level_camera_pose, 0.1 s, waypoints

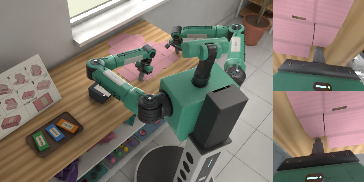R 366 1277 1557, 20 96 19, -73 2 68, 0. L 93 1279 1274, -18 97 -18, 73 1 -69, 0. Base. Camera 1293, 4 74 67, 100 -5 0
R591819639520596519427502568000 L523820569482597482573501431000 B500500500

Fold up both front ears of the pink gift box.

R591819639519597518427502568000 L523821568483597483573501431000
